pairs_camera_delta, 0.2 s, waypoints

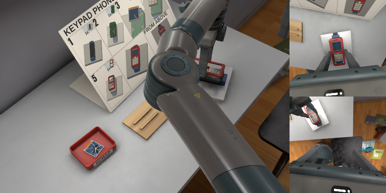R 432 -206 948, 5 63 78, 80 -49 34, 128. L 193 -102 1092, 4 63 78, 35 -74 57, 55. Camera 1673, -5 -62 -78

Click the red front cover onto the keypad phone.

R: position x=+0 y=+0 z=+0 rotation rx=+0.1 ry=+0.0 rz=+0.0 | L: position x=+2 y=+4 z=+5 grip=-10
